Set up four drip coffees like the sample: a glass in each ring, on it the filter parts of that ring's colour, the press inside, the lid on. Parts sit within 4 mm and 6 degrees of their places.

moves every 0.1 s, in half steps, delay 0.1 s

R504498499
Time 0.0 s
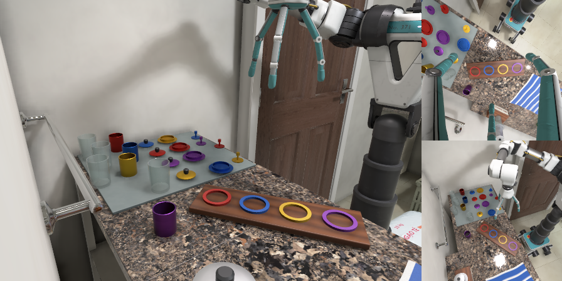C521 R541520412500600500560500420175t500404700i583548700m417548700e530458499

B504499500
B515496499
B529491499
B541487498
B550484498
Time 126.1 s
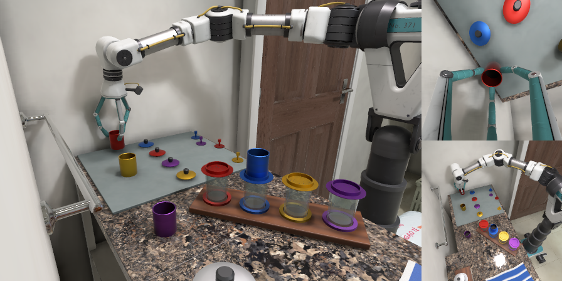C521 R417580481490599512458507409044t500473699i525515699m475515699e510488504

R592450420e514468537
R603456411
R606460408
R608462406
R606464406
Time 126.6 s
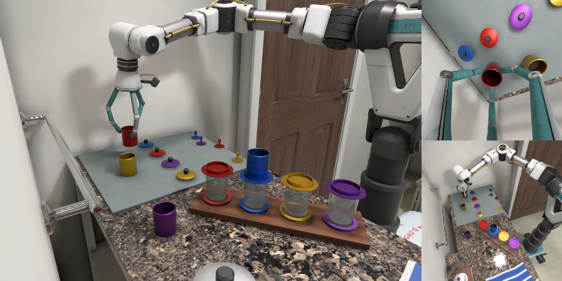C521 R435571464490599513458507409044t500473699i525515699m475515699e513482513

R606464406e501480496
R606466406
R609464404i481490494m518488494
R608466406
R607464404e491478466
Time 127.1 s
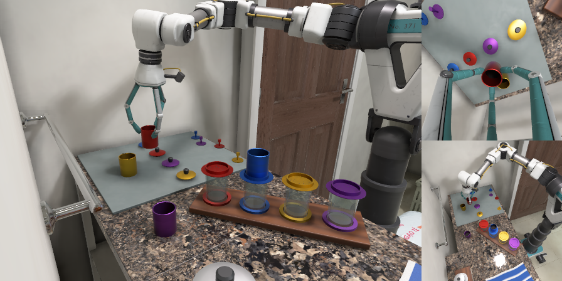C521 R457564445490599513458507409044t500473699i525515699m475515699e514478513

R606464406e489474457
R606464406e489470451
R606466406
R606466406
R606468406
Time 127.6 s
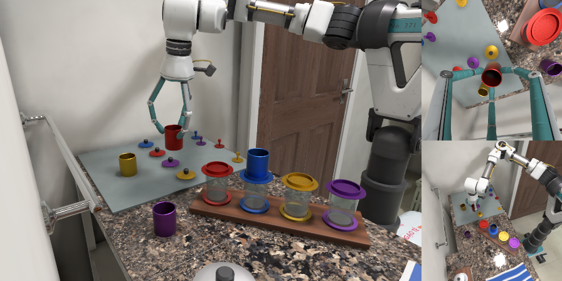C521 R478558425490599513458507409044t500473699i524515699m474515699e512472504

R607468404e491472429
R606474408m519490495e494472421
R598482414e496474426
R586492427
R563504447
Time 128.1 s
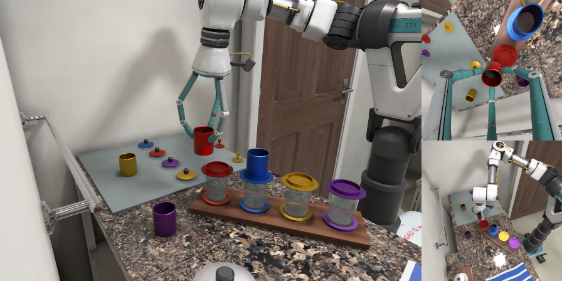C521 R499553406490599513458507409044t500473699i525515699m475515699e510466488

R541512466
R521516483
R510514493
hold
hold
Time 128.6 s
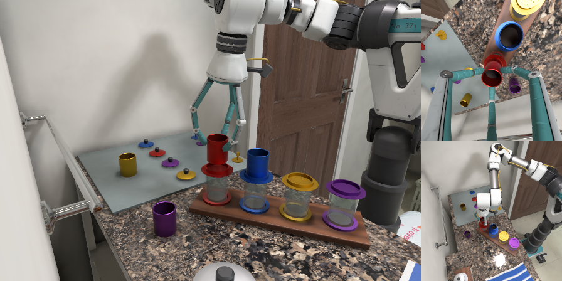C521 R505556400490599513458507409044t500473699i525515699m475516700e509466481

Rt500513497m520489494
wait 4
R502500499
hold
hold
hold
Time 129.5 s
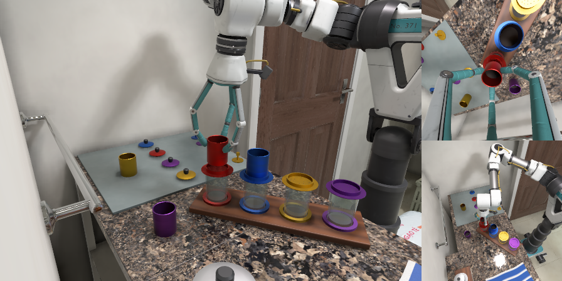C521 R505556400490599512458507409044t500473699i525515699m475516699e509466481

R502496501
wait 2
R504506501498502501500
R505516504496502501500
R505522504496500501500
R503522503
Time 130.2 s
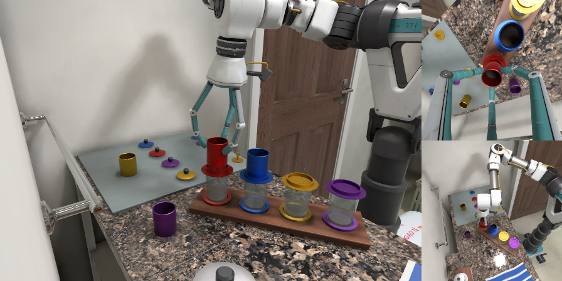C521 R505558400490599511458506410044t500473699i525515699m475516699e509467482

R504518501
R504512501
R504506499
hold
hold
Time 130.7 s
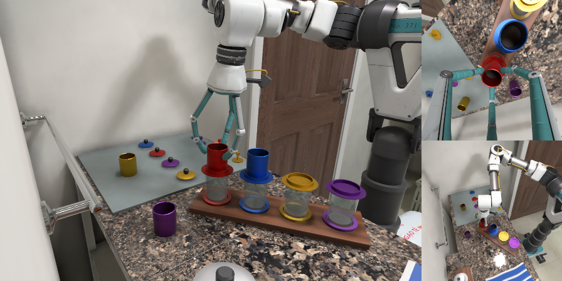C521 R505561401490599510458505409044t500473699i525515699m475516699e508469482

hold
Rt500509498i486493496m515492496
Rt500503499i495498499m505497499
Rt500499500i501500500m499500500
Rt500499500i501500500m499501500
Rt500498500i501501500m499501500
Rt500498500i502501500m498501500
Rt500494500i505503500m495502500
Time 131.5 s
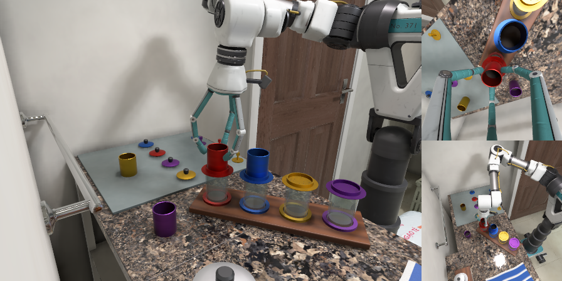C521 R505561400490599510458505409049t500470699i527516699m473517700e508469482

Rt500493500i505503500m495502500
Ri504502500
Ri502500500
R502496501
R502486501
R502472501
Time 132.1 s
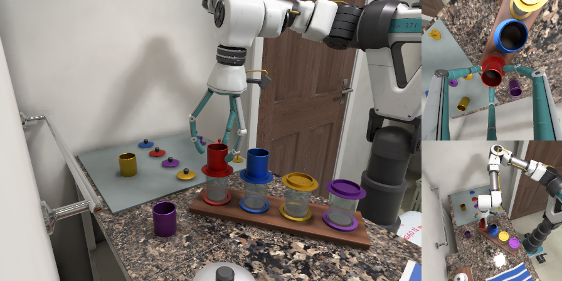C521 R505561400490599510458505409062t500463699i532518699m468519700e508469482

R499444502
R492426506e509470519
R460432522498500499500e510476538
R425454543497500497500e507494554
R398490558495500494500e504518566
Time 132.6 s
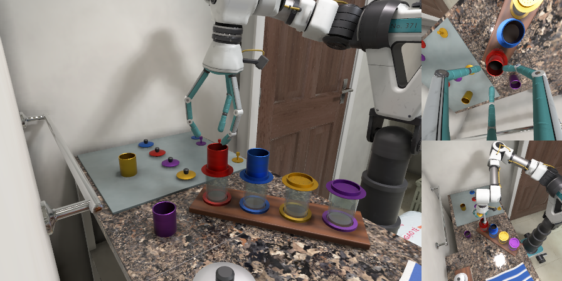C521 R501550402490599510458504409062t500463699i532518699m468519700e510465485

R387518565495500494500
R385538567495500494500
R387546565495500496500
R388550563495500496500e500538537
R390552564495500496500
